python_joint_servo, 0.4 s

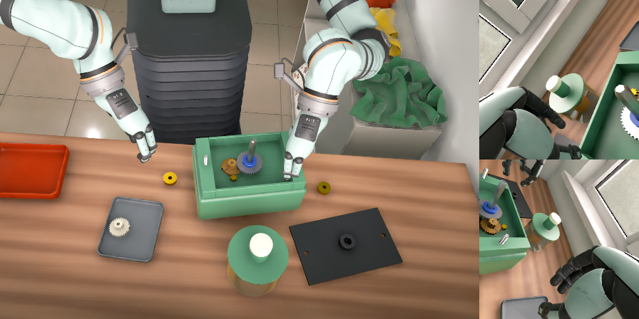R joints 104 66 -86 109 -116 59 -155, 541 -112 194, 0 0 -100, 84 54 0, 23, tips 13 23 104, 18 58 105, 3 58 105. L joints 59 37 -21 100 82 -111 57, 583 149 161, 1 0 -100, -92 39 0, 15, tips 13 -20 105, 13 -59 106, 5 -37 63. Torso joints 218. Base. Camera 957 -41 791, -53 13 -84, 12 99 8
right.servo_j([1.808, 1.147, -1.497, 1.899, -2.031, 1.037, -2.708])
right.gripper.move(0.023)
right.move_thumb(0.013, 0.023, 0.104)
right.move_index(0.018, 0.058, 0.105)
right.move_middle(0.003, 0.058, 0.105)
left.servo_j([1.027, 0.649, -0.372, 1.748, 1.427, -1.934, 0.990])
left.gripper.move(0.015)
left.move_thumb(0.013, -0.020, 0.105)
left.move_index(0.013, -0.059, 0.106)
left.move_middle(0.005, -0.037, 0.063)
torso.move(0.218)
base.move(0.000, 0.000, 0.000)

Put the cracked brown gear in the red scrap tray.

right.servo_j([1.809, 1.147, -1.496, 1.900, -2.032, 1.037, -2.707])
right.gripper.move(0.024)
right.move_thumb(0.013, 0.021, 0.104)
right.move_middle(0.004, 0.058, 0.106)
left.servo_j([1.145, 0.637, -0.486, 1.893, 1.560, -2.102, 1.323])
left.gripper.move(0.012)
left.move_thumb(0.013, -0.022, 0.105)
left.move_index(0.013, -0.056, 0.106)
left.move_middle(0.005, -0.037, 0.062)
